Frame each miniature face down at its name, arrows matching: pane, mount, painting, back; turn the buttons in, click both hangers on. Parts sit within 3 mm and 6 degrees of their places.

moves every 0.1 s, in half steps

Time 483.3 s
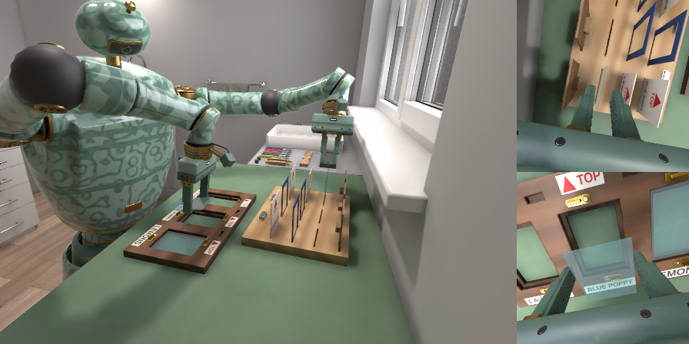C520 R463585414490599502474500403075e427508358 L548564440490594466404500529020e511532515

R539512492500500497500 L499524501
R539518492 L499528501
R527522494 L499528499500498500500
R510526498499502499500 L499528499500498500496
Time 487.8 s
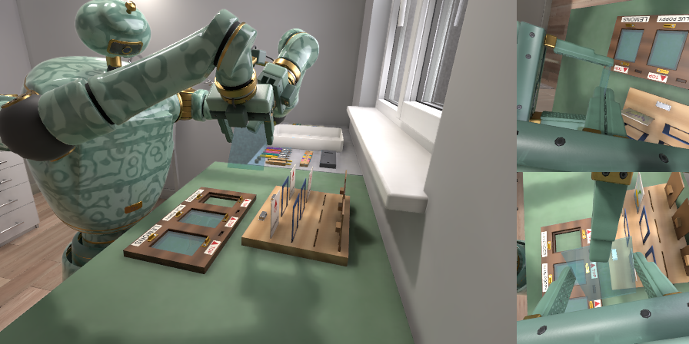C520 R497539398513579560598499479075e424524350 L496534400454575452517560578001e511534485

L497498500500500500515
hold
R499498501500500500497
hold
L500496503
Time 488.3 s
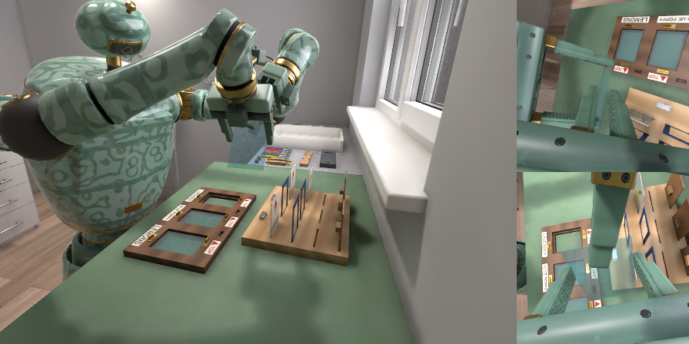C520 R497539398513579560598500479075e425524350 L495533400454575452517560578016e511534485

L509482511
R499500499500502500500 L519472517501496501504
R494512492499506501500 L531486514510478506500
R488524489496512504500 L537506503519456512500
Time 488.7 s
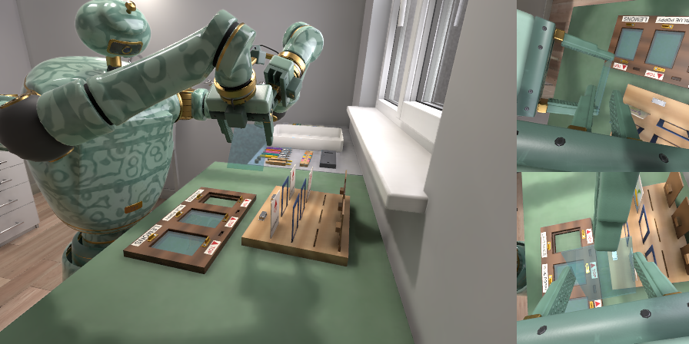C520 R496540397514579560597500477075e424525349 L500530403456576452510558581020e511531487

R481534510492524512500 L539528492524442516500
R477538535490536518500 L536540486526438515500
R475542550489546522500 L536548484526434515500
R472544553487548523500 L534546482526434515503
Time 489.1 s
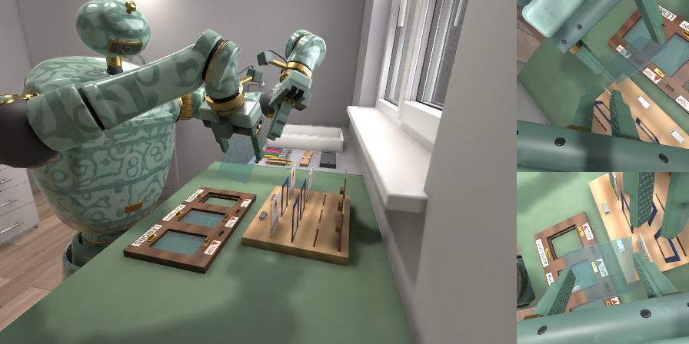C520 R492549403518585549588509453075e421525346 L508538400469581450465539585020e511530489

R471544551487550523500 L535548485528434517500
R469544553487550523500 L535548485528434517500
R471544551487550523500 L532546485526434515500
R469544550486550525500 L533546487526434515500
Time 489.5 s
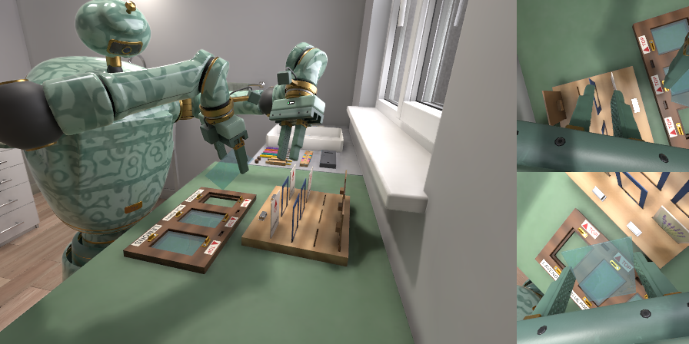C520 R486559415518593533561516423075e423518349 L516549396482588456423516562023e511527486

R468544552486548525500 L531548490525438514500
R468542552487548523500 L525546490522448511500
R466542553486550522500 L515544495515466508500
R466542553484552524500 L507538498507484504500
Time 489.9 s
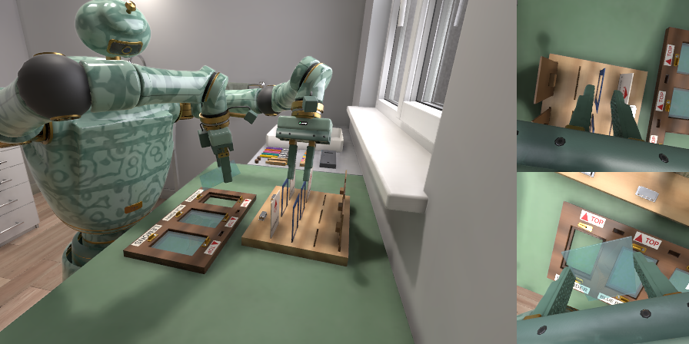C520 R479569426510598517526514405075e429510360 L521560394489593466405500530023e509526481

R468542554486550525500 L501522501
R468542554487550523500
R468538552487546521500
R472536544488540519500
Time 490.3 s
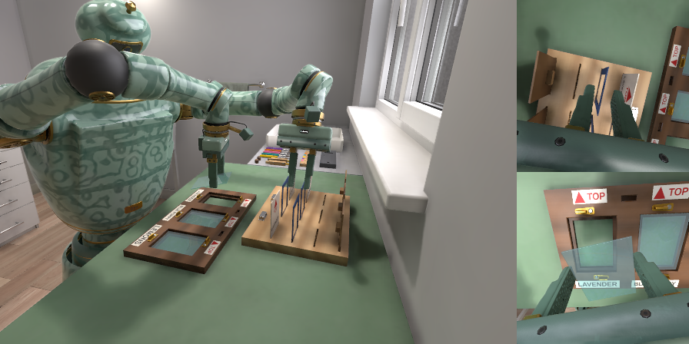C520 R473577437498600507492506401075e435504376 L522563394489594467404499529023e509528481

R481536531494528513500
R488534516498514506500
R495520506499506501500
hold
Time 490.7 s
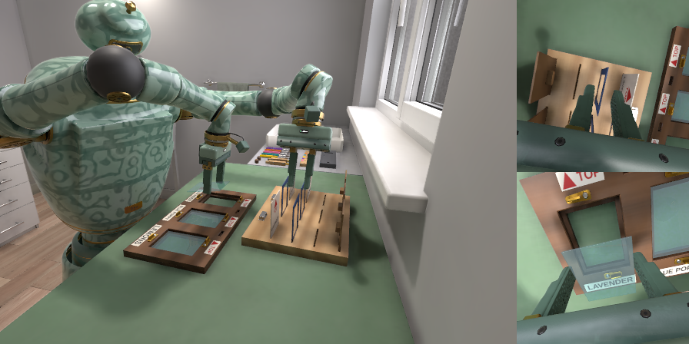C520 R469585442490599503473500404075e438506383 L522563394489594467404499529023e509528481

hold
hold
R520506496 L499514499500500500497
R539514489500498497500 L499528499500498500494
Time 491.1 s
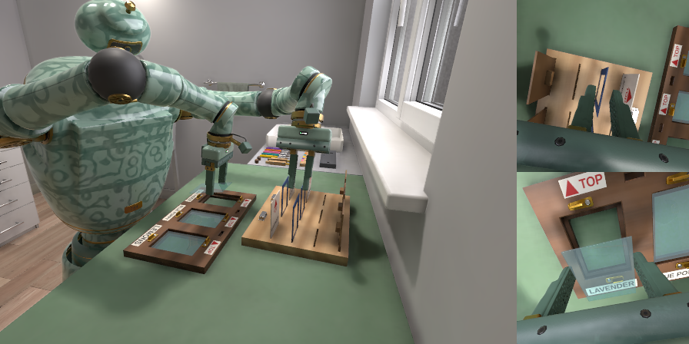C520 R471585442490599502474500404075e438507383 L521564394489594467404499529020e509528481

R539524489 L500536500
R529530494 L499538501
R513528498 L497534500
R500520500 L499528501
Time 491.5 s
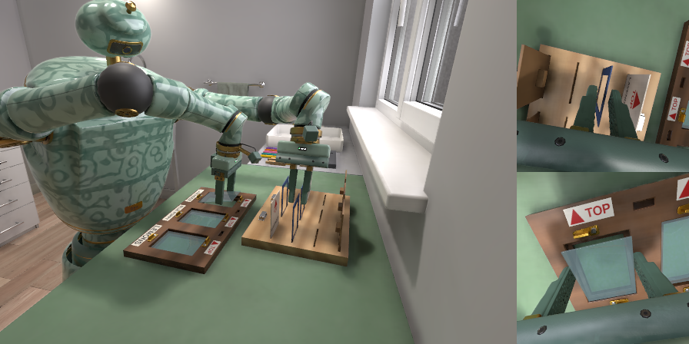C520 R477592440491600502474500403075e441513384 L521573394489594466404499528017e510533482

R496510502 L499514501
R497502503500500500509 L499504501499500501483
hold
hold
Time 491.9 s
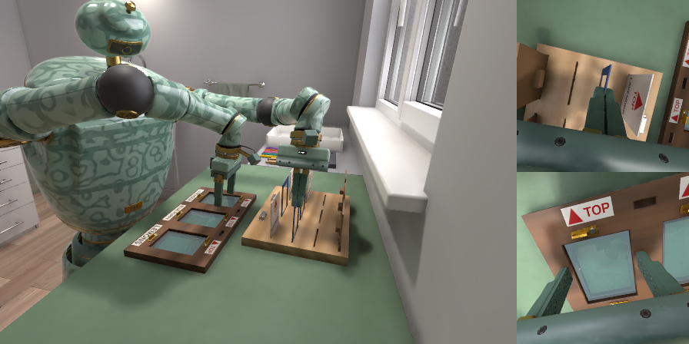C520 R477593441491600502474500403084e441514384 L521574394489593466404499528000e510535482

hold
R499496499 L497494500
R499478499 L497478500
R499458499500498497505 L497456500
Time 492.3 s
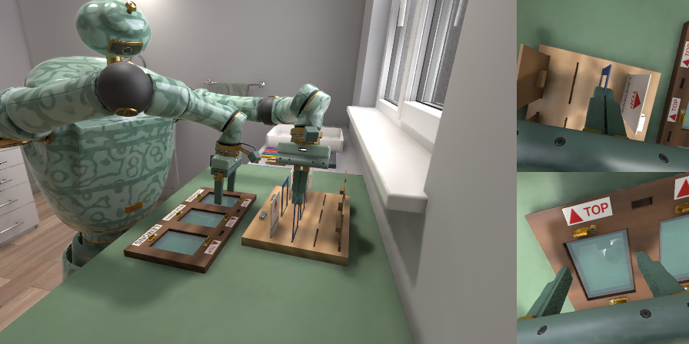C520 R477590440491600502474500403084e440513384 L521571394489593466404499528000e510534482

R503444487500492484500 L497432500
R511440472500486470500 L499414501
R516444461499480462500 L492400506500496503500
R518450455500476455503 L484396518499490510500
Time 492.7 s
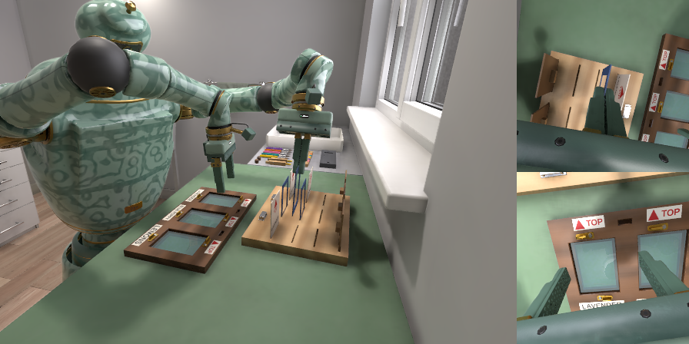C520 R480579435510599502484504401089e435503376 L521555394488593466404498527000e509524481

R518452455500474452500 L467430540501478523500
R520450456499474453500e450478432 L453474560501466535500
R520450456499474453500 L448506568500460540500e516508597
R517450459499474453500 L448524568501462541500
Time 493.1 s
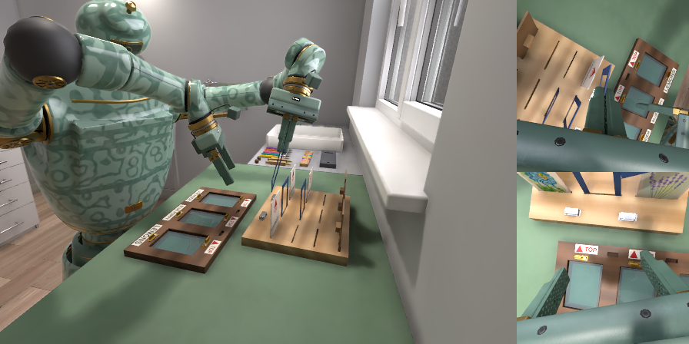C520 R485567424548587509509505400092e424499360 L511547407475589461404473501000e511520494

R515452462502476456500 L447534566502464540500
R514458467500480460500 L454542558501468535500
R510468474500484470500 L466534545500476527500
R506478484499490480500 L476522530501484520500
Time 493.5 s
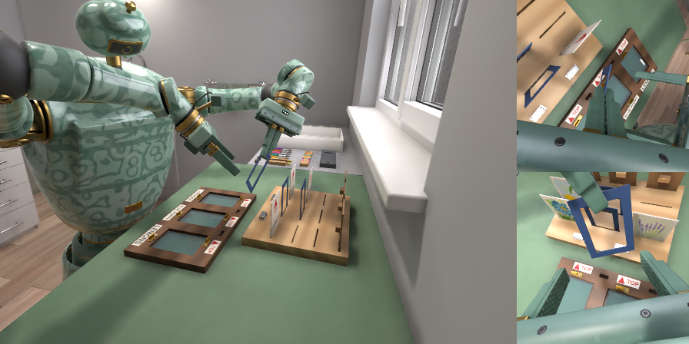C520 R487559417567572517523501403092e415504347 L502554418465582455414453481000e512526512

R502488491 L487512515502492510500
hold
R500498500500500500500 L499500501
hold
hold
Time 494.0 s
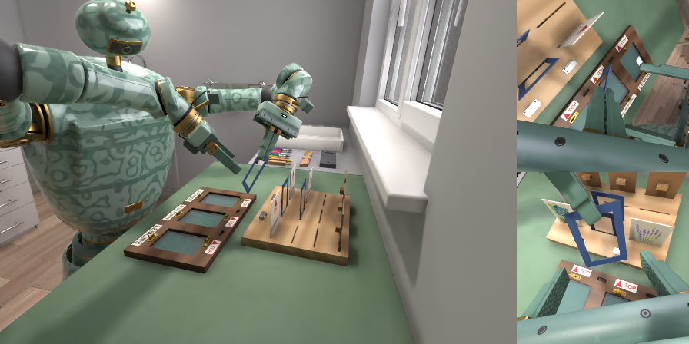C520 R488558416569571517524500403092e413504345 L501555419464581455416451479000e511527514

R517502505500500500497
R535504509
R548506513501498499500
R552506514500498497496
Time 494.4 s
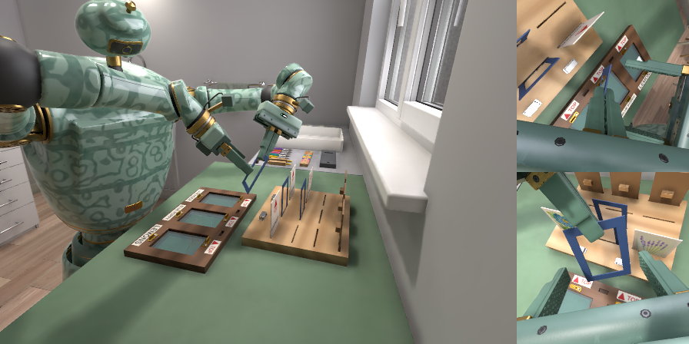C520 R496559418569570518525501403085e417506348 L501555419464581455416451479000e511527514

R546506511500500497500
R535504509
R519502506
R506500502501500499488
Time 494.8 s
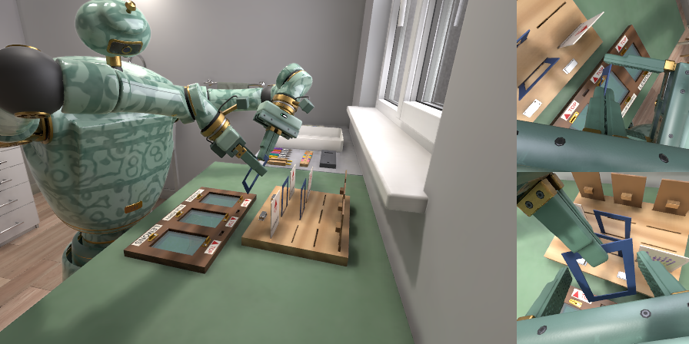C520 R502561419569570518525500403075e422509352 L501555419464581455416451479000e511527514

hold
R497498500500500500500 L497498500499500501516
hold
R499498501500500500497
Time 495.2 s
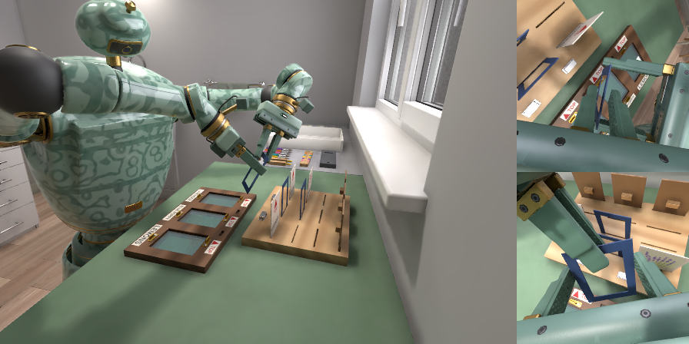C520 R502561420569570518525500403075e422509352 L501555419463581455416450479017e511527514

hold
L501496501
L508482509
R496500499 L515470519500502497504
R483510493500502503500 L531474517501510487500
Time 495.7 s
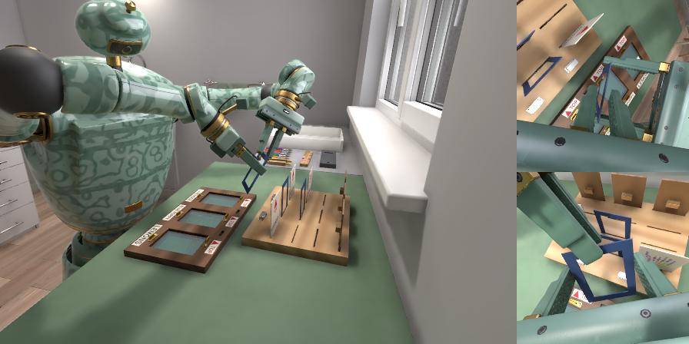C520 R502561419569570518525500403075e422509351 L503552421463581455416450480020e511526516

R465522485501504508500 L546486509500522476500
R450530469500510521500 L554506500501532469500
R435532456499518534500 L559518494501536463500
R426532448500524543500 L560522489499536462500
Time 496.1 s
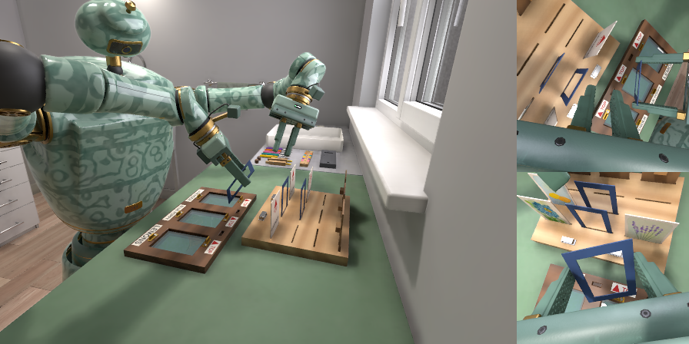C520 R492567413559579513517504401075e418507348 L515553422473588461405470500021e512525510

R420534445500524548500 L557524489499536462500
R417534443499524550500 L555524490501534463500
R416532441499526550500 L549526490499530467500
R416532444499526550500 L529532494500520479500
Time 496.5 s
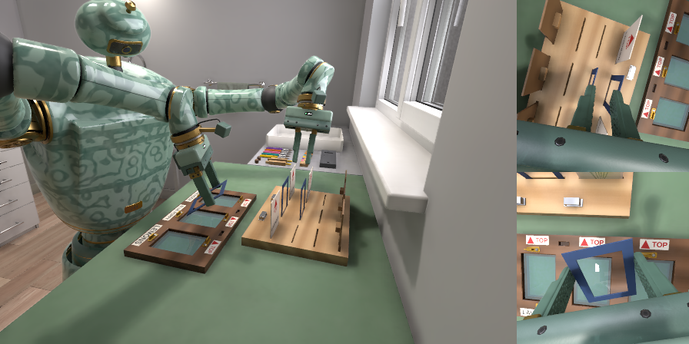C520 R474574401530595505497506400075e412502345 L527558419487593466403495525021e512528504

R416532444500526551500 L513534498499508489500
R420528448500524548500 L503522500
R431524458500520540500
R453528472499514528500 L499500501
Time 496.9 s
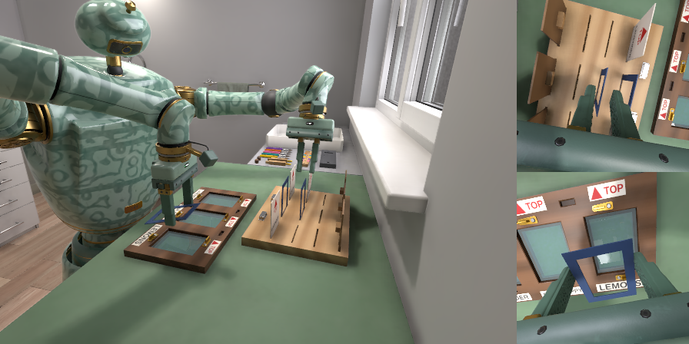C520 R458581390497600503478502402075e408501343 L529563419490593466404500528021e512531504

R475530483500508516500
R490520494
hold
R499498501499500501500
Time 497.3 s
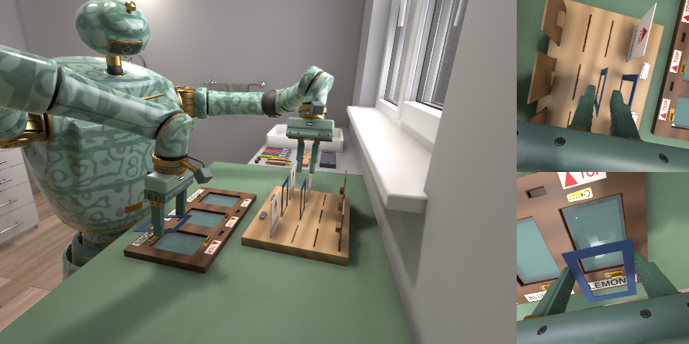C520 R454585388491600503475501403075e408503342 L529563419490593466404500528021e512531504

hold
hold
R519506493500500497500 L500512500
R538514488 L500526500501502501496
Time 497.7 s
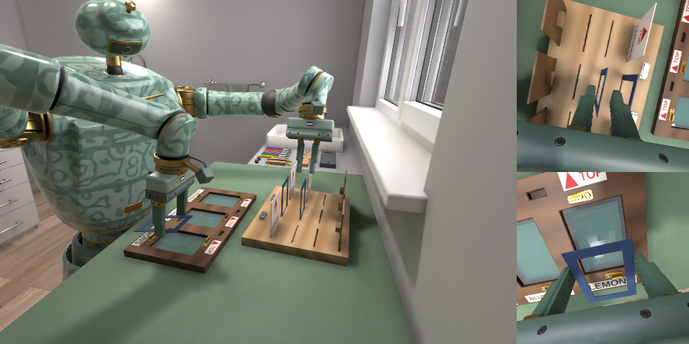C520 R455585388490599503475500403075e409504342 L529563419490593466404500528021e512531504

R543524487500500497500 L501536501
R536530489 L500538500499500501496
R518528495500500497500 L499534501
R503522500 L499528501
